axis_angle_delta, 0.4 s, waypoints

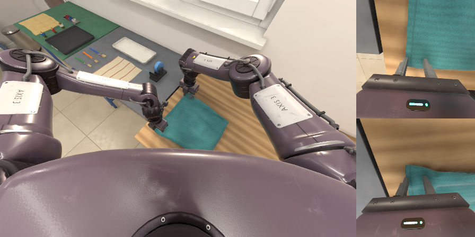R 597 -41 27, 0 0 -100, -56 -83 0, 38. L 362 121 27, 0 0 -100, -56 -83 0, 41. Base. Camera 119 4 666, 43 2 -90, 4 -100 0

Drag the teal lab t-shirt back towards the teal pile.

right position: 0.1 -0.2 -0.5; rotation: 0.67 -0.02 0.74 0.5; gripper: 3.8
left position: 0.0 -0.1 -0.5; rotation: -0.75 -0.63 -0.22 0.1
base: 0.0 0.0 0.0
